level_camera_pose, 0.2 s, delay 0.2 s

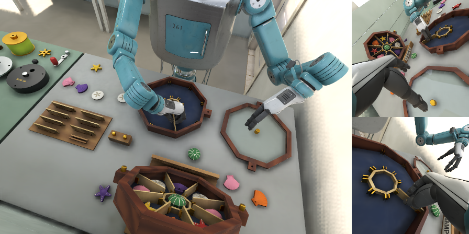R 35 598 373, 8 100 2, 99 -8 14, 2, tips 15 39 125, 21 56 125, 4 56 125. L 336 496 329, 0 100 0, 87 0 50, 96, tips 15 12 123, 21 -106 124, 4 -106 125. Base. Camera 629, 6 84 54, 100 -7 0
R509649343508600502599492514002t500500500i500500500m500500500 L584624332500600500587500550096t500500500i500500500m500500500 B500500500

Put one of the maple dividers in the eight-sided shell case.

R508642343509600501599491511016t500493500i500507500m500506500
